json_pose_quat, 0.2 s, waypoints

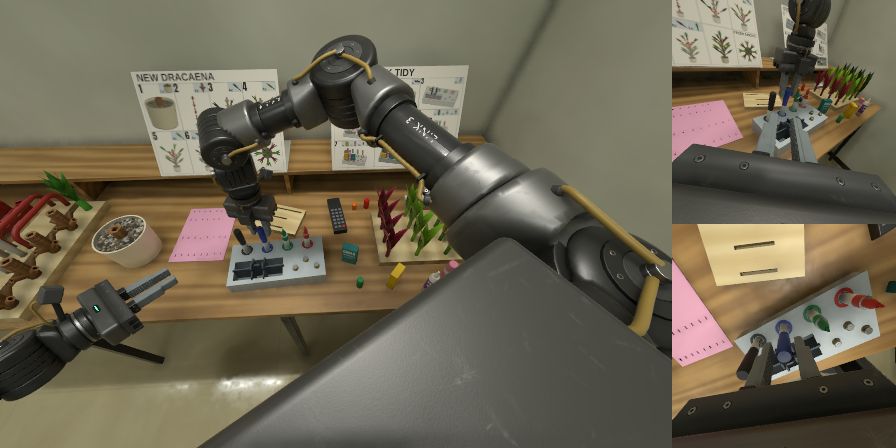R 551 -72 134, 0 1 -100, -64 -77 0, 29. L 485 145 196, 34 -92 -21, -94 -35 0, 19. Base. Head -32 52. Camera 113 -40 658, 52 -33 -79, -53 -85 0
{"right": {"position": [0.551, -0.072, 0.134], "rotation": [0.002, -0.941, 0.339, 0.003], "gripper": 0.029}, "left": {"position": [0.485, 0.145, 0.196], "rotation": [0.358, 0.639, -0.444, 0.516], "gripper": 0.019}, "base": [0.000, 0.000, 0.000], "head": [-0.558, 0.907]}

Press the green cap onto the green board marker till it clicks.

{"right": {"position": [0.551, -0.071, 0.136], "rotation": [0.001, -0.941, 0.339, 0.003]}, "left": {"position": [0.486, 0.145, 0.196]}}
